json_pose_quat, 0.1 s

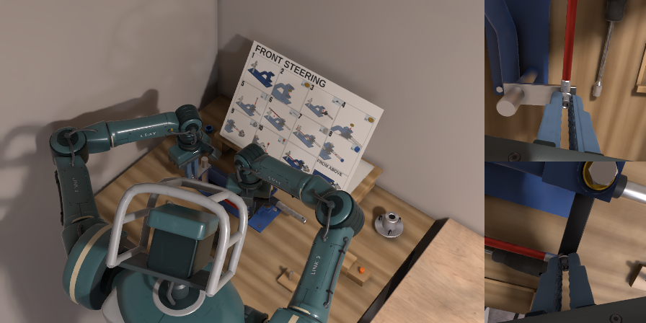R 458 62 115, 0 0 -100, 30 -95 0, 9. L 499 259 116, 0 0 -100, -93 36 0, 9. Base. Camera -497 -378 1533, 59 28 -76, 46 -89 2
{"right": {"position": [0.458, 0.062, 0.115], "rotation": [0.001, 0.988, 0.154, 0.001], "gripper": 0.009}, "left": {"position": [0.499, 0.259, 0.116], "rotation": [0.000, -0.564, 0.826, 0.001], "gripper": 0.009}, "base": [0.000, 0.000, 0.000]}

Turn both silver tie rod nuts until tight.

{"right": {"position": [0.456, 0.062, 0.114], "rotation": [0.001, 0.996, -0.088, 0.002], "gripper": 0.000}, "left": {"position": [0.498, 0.259, 0.114], "rotation": [-0.005, -0.332, 0.943, 0.000], "gripper": 0.000}}
